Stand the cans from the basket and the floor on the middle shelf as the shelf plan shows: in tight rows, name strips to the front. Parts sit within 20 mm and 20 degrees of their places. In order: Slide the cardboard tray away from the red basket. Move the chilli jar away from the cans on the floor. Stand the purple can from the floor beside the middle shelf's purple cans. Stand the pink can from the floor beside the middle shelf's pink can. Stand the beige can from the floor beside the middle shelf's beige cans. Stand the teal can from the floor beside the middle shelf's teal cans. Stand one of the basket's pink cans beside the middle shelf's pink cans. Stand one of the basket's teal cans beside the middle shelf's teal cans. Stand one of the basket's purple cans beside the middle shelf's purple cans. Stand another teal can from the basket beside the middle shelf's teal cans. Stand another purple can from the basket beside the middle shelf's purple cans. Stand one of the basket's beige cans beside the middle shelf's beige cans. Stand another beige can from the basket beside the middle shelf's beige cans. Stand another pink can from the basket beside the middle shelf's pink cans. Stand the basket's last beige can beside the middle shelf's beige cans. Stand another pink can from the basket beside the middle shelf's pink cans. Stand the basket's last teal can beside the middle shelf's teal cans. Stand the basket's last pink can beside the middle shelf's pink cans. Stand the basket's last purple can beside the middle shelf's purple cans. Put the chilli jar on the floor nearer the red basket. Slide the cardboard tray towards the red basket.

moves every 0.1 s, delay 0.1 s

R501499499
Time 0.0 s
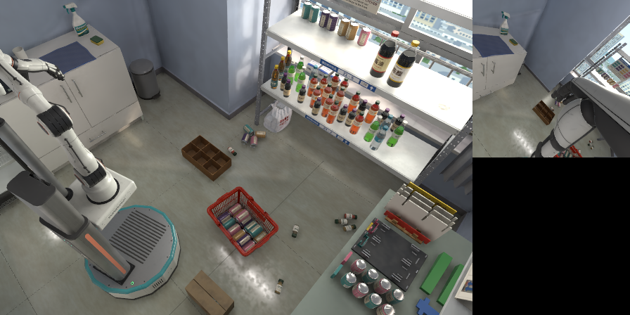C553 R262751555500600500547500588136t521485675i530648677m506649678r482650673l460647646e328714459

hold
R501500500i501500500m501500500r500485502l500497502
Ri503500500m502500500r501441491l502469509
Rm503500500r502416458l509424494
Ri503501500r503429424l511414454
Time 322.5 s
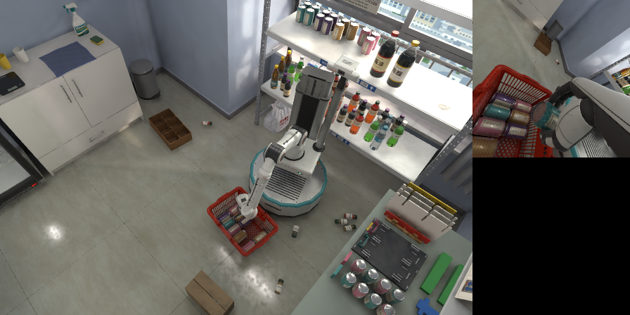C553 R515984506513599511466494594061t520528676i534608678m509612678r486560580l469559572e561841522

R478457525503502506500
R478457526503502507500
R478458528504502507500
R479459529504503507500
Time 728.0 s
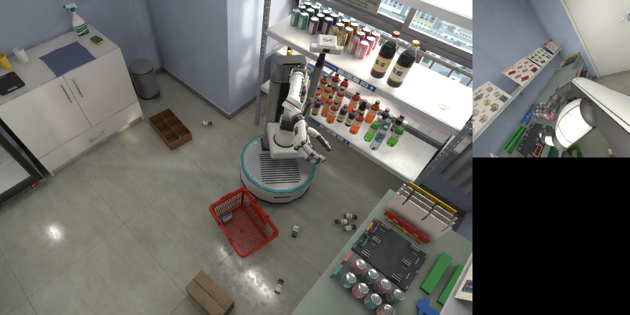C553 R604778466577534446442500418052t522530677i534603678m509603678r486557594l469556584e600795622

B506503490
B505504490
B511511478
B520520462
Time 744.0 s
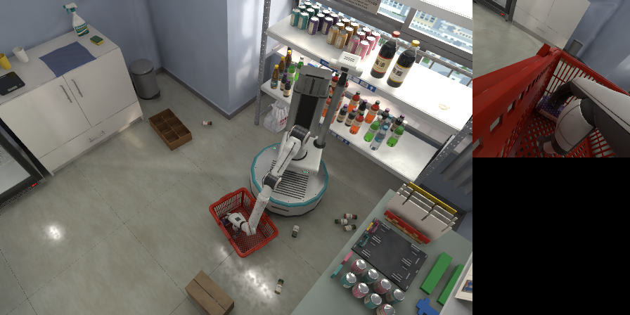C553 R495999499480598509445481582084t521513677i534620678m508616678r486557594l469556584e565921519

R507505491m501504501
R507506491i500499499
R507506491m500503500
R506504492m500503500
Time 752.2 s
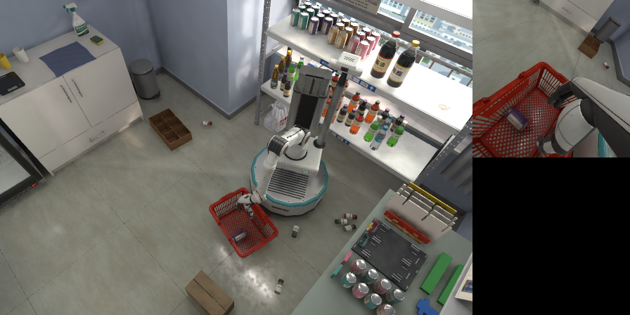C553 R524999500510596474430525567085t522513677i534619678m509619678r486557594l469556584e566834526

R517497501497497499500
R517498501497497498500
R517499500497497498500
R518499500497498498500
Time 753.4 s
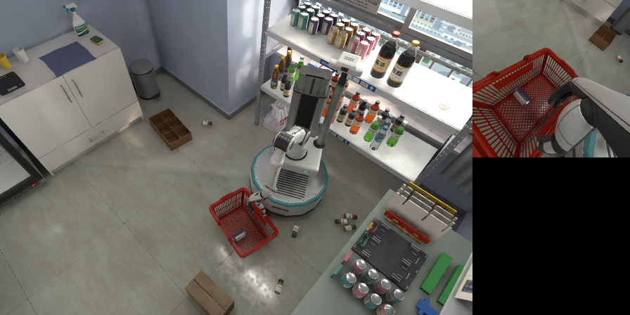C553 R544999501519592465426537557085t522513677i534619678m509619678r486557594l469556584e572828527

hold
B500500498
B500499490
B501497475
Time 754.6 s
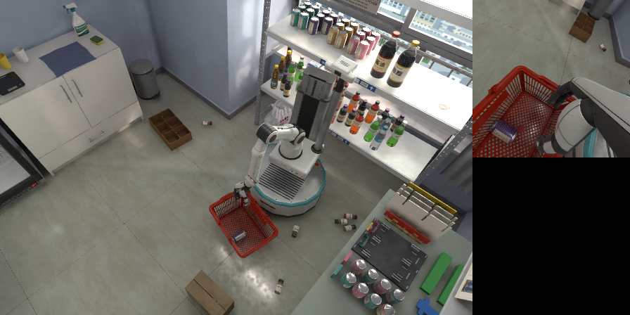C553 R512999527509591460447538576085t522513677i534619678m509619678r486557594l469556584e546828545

hold
hold
R498501492498499500500
R495502482495499500500
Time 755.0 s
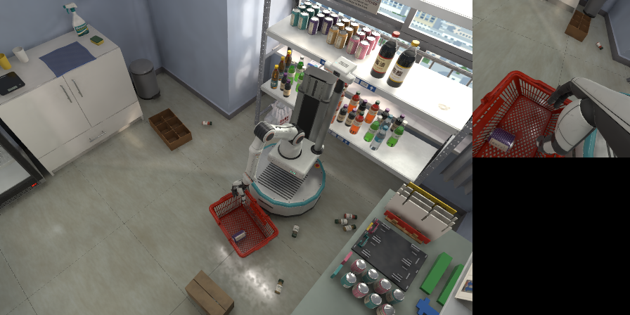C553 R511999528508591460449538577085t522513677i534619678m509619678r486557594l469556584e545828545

R494503472493498500500
R494503465491497500500
R495502461490497499500
R499501461490497498500
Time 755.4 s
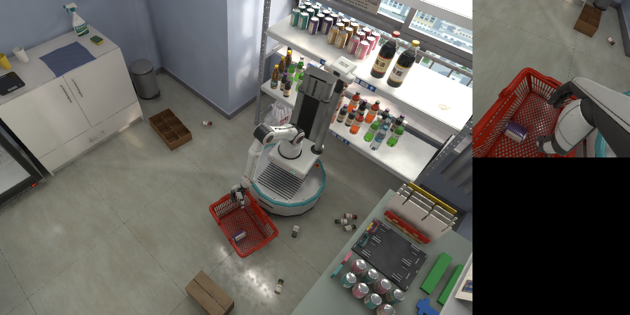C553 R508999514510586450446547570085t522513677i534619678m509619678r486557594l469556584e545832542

R502499462490496497500
R504498465491496496500
R507499468492497495500
R510499470493496494500
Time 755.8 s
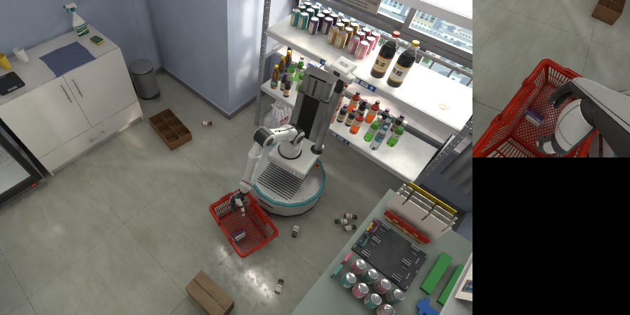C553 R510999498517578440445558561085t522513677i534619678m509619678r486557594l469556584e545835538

R511498472494496493500
R511499477496496493500
R512499481499497493500
R513500483501497492500
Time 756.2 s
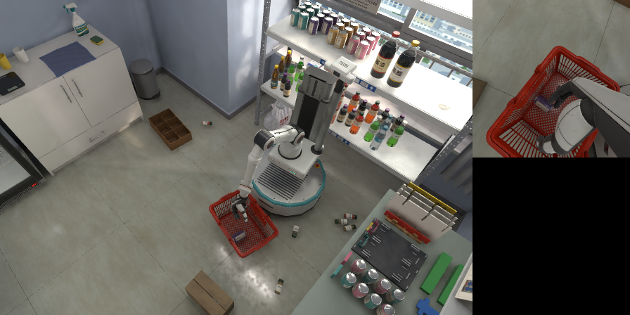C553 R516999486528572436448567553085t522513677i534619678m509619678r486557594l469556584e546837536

R515501486502496492500
R513503491503496493500
R511503494504497494500
R509504498506497495500
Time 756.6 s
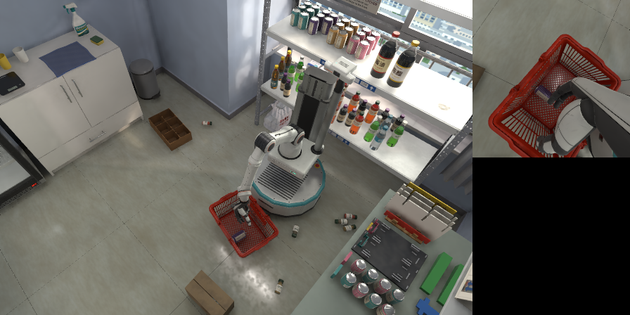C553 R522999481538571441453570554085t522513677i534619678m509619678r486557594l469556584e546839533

R506505501508498496500
R502506503509498498500
R499506504509499499500
R497506505510499501500
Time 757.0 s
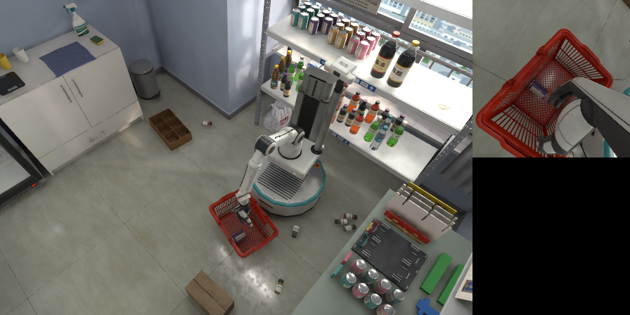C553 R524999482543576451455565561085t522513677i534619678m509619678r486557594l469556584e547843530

R494507506510499502500
R491507506510500503500
R489507505509500504500
R487508504509500506500
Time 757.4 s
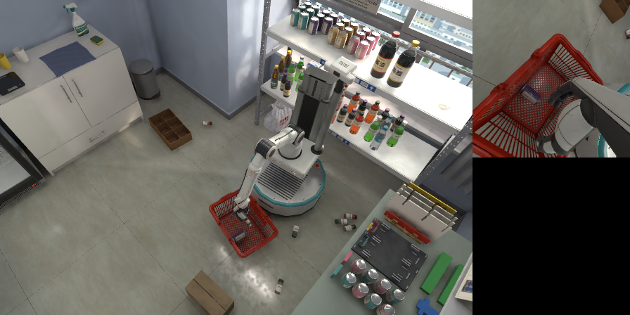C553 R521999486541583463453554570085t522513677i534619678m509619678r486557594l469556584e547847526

R485509503508501507500
R484510502508501507500
R484512501507500507500
R484513499506500507500
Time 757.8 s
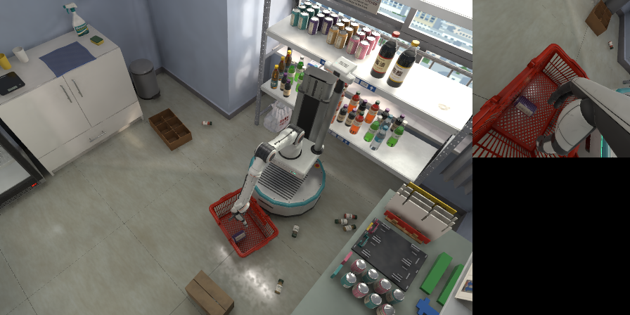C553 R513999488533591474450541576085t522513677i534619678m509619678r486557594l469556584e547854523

R485516498505501506500
R486519496504501506500
R489524496503501505500
R493527494502500504500
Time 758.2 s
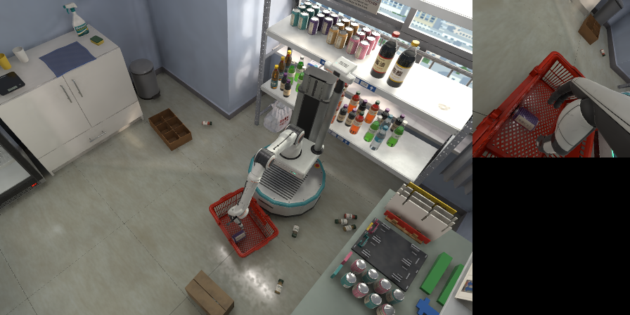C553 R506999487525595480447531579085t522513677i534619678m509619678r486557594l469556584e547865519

R496532494
R498536494
R500534495
R501525496
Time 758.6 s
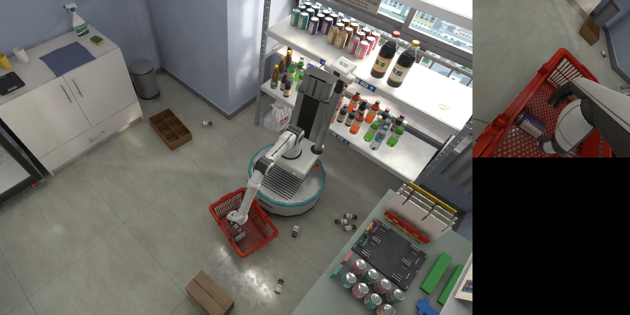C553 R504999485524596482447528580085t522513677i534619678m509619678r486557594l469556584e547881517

R500515497
R500506499
hold
hold
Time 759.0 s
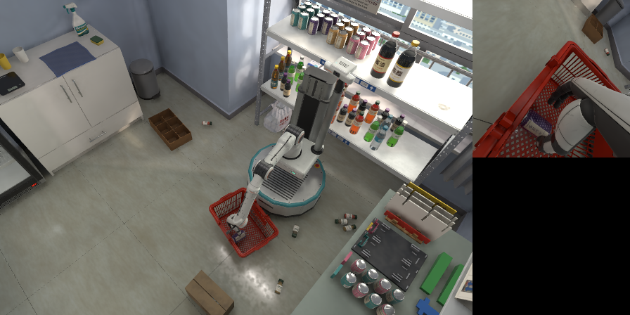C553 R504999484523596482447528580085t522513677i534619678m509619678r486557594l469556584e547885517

hold
R499509498
R499520496
R500529496500501500500
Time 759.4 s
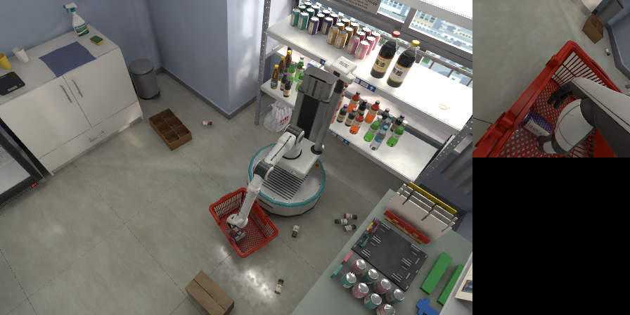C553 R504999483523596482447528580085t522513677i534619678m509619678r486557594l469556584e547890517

R499531496
R499530496
R500526496
R501521496
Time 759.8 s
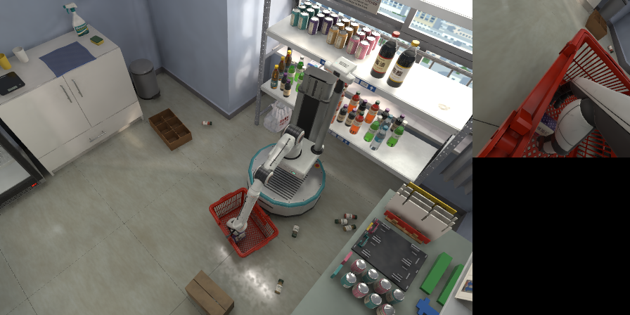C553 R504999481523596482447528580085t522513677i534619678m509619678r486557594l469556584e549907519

R502518496
R502514496
R502511497t500503500i500498500m500497500
R501509497t500509500i500493500m500492500
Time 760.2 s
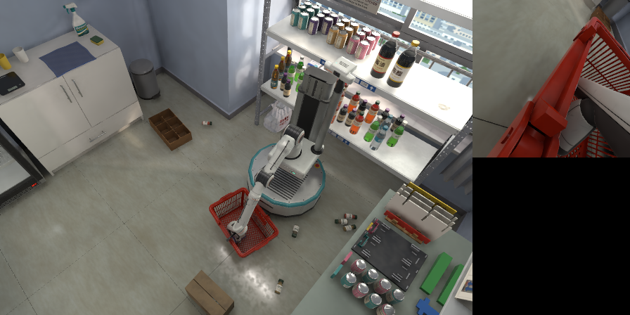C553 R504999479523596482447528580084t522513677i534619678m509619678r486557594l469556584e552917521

R502509498t500512500i500489500m500488500
R501505499t500511500i500488500m500488500
Rt500510500i500488500m500489500
Rt500498500i500499500m499500500
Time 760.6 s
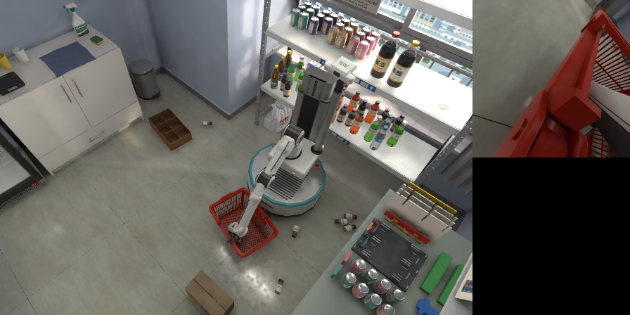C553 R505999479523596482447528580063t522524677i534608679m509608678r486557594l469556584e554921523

Rt501510499i499496499m499496499r500500498l501500499
Rt502523496i499491498m499491497r500500496l501501496
Rt503532493i498485497m500486496r500500496
Rr500500496l501501496
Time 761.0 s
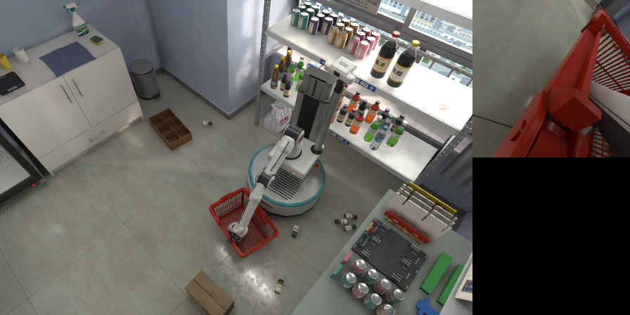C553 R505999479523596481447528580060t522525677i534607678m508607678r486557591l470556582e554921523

Rt502532493i498482496m500483495r500500496l501501497
Rr500500496l501501497
Rr500501496l500501497
Rr500501496l500500497
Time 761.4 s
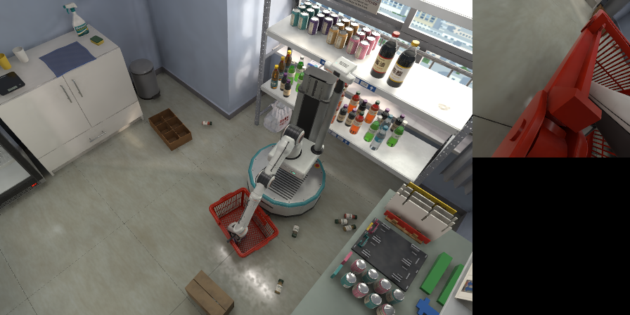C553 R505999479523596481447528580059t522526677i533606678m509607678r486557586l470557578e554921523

Rr500501496l500501497
hold
R499499500r499501497l500501497
hold
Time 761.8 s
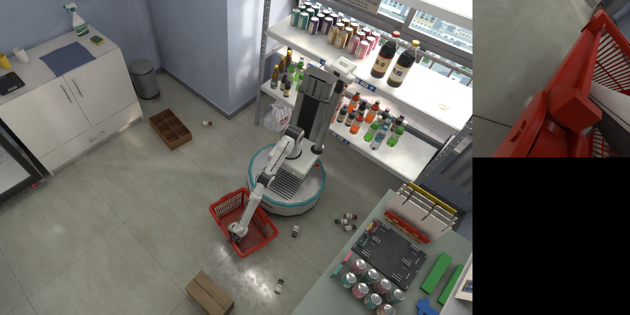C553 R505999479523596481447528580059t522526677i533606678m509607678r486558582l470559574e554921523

hold
Ri499483497r500502499
hold
R499495500
R498488502
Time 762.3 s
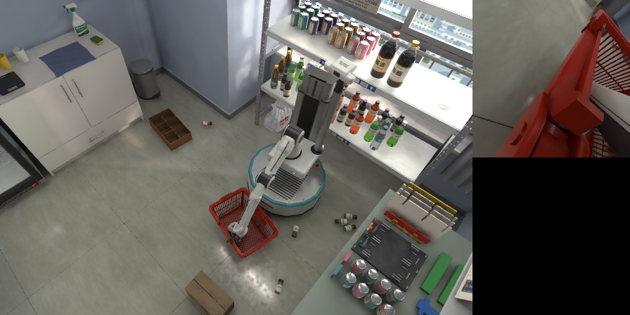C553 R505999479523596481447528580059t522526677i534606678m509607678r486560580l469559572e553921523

R498482503
R497477504
R497470505
R498462506
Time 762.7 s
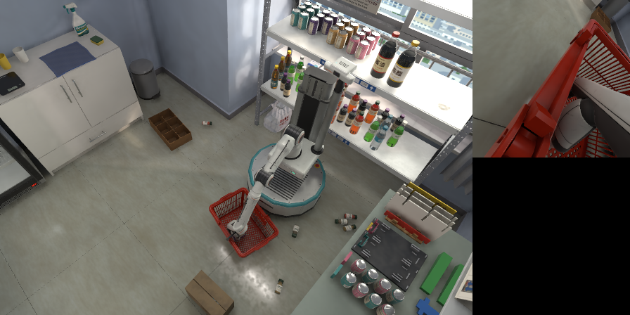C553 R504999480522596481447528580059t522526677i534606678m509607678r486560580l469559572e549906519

R499455507
R500449509
R501446509
R501446508
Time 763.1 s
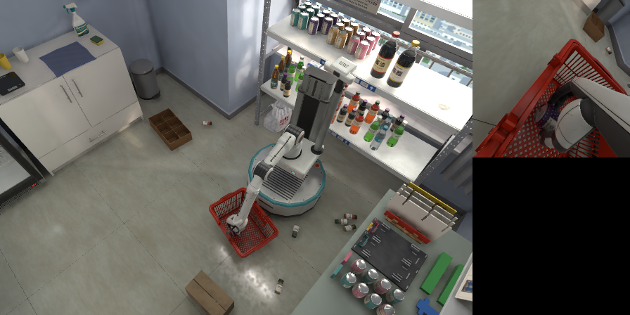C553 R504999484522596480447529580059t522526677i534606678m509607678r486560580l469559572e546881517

R502449507
R504455504501499498500
R508458500500498497500
R512458497500498496500
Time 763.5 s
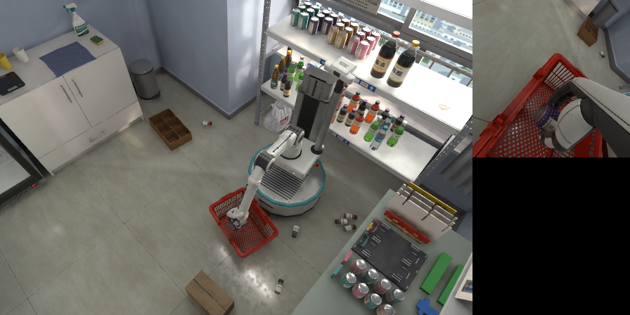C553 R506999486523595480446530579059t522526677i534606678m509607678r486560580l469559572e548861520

R516457494499497495500
R519456491499496493500
R523456489498496492500
R526458487497496492500
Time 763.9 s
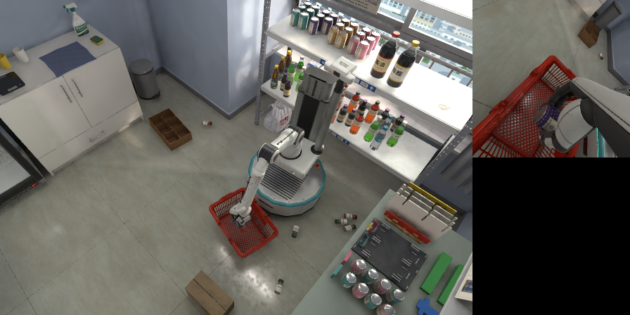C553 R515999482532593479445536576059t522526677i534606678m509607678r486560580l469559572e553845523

R528459486496495491500
R529458485496494490500
R530460485495493490500
R532460483494493490500
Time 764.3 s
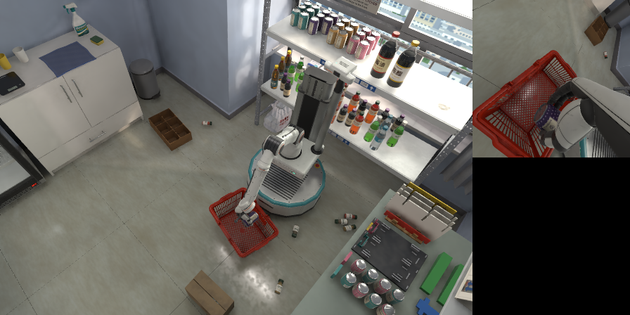C553 R528982475544587476444547568059t522526677i534606678m509607678r486560580l469559572e560832527

R533462484494493490500
R532462484494493490500
R532463484493493490500
R533462483492493490500
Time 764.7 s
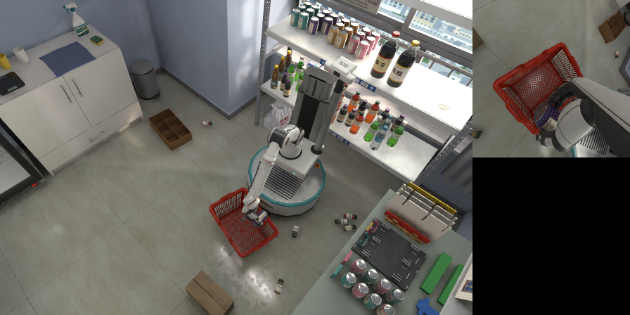C553 R543966468557578474444560558059t521526677i534606678m509607678r486560580l469559572e567822532

R533462484492492491500
R534462485491492491500
R534462485491492490500
R534461485490492490500
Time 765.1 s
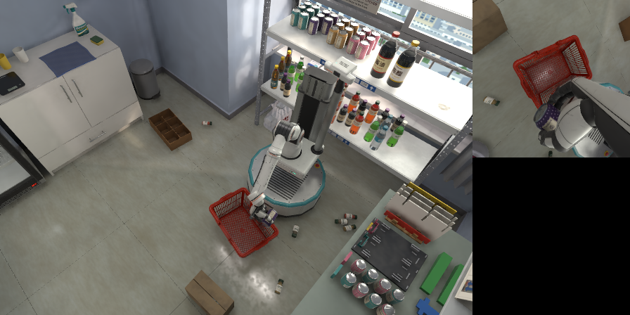C553 R559950462569567472446573543059t521526677i534606678m509607678r486560580l469559572e573814538

R534461486490491491500
R533461488490492491500
R533460488489492491500
R533460489489491492500
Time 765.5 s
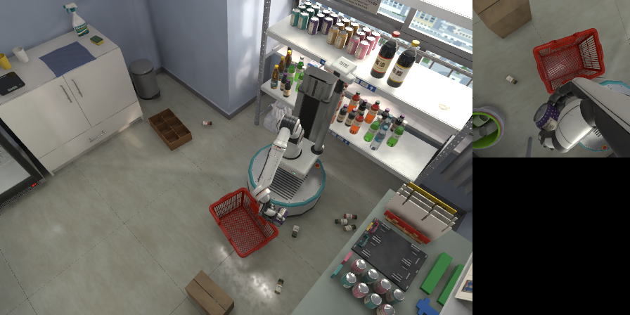C553 R574933456579554472451584525059t521526677i534606678m509607678r486560580l469559572e579808545

R533459489489491492500
R532459491489492492500
R532458492488492492500
R531458493487491492500
